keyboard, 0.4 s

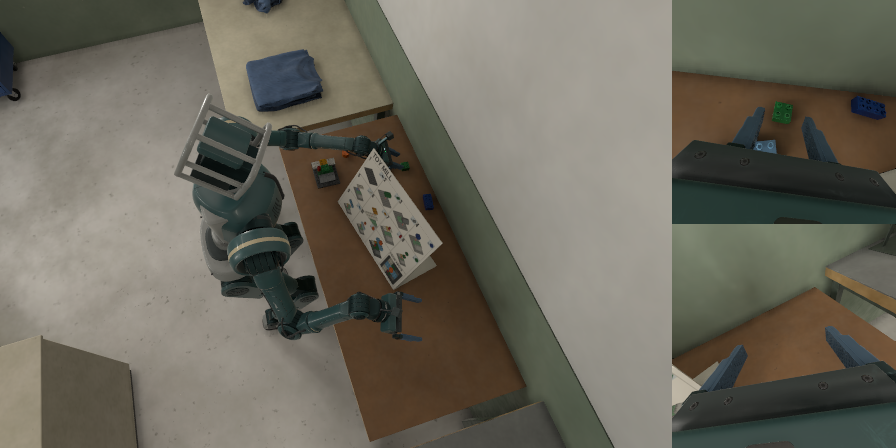R 230 1315 302, 87 48 -7, -8 -1 -100, 110. L 230 1443 978, 74 66 12, 16 -1 -99, 53. Base. Camera 1503, -1 90 43, 100 2 0

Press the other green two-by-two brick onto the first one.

L> d25 f27 w5 q1
